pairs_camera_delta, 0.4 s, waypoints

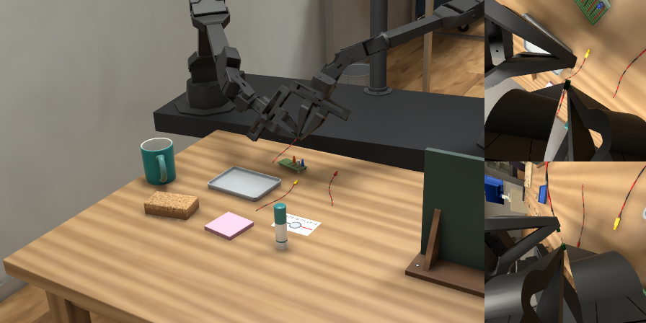R 134 -61 1703, 78 60 -17, -58 80 17, 4. L 137 -62 1661, -48 87 5, 85 48 -21, 6. Camera 791, -7 -90 -43

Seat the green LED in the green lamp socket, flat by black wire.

R: position x=+0 y=+0 z=-4 rotation rx=+0.1 ry=-0.7 rz=+1.5 grip=-4 | L: position x=+0 y=+1 z=-2 rotation rx=-0.1 ry=-0.4 rz=-0.2 grip=-6
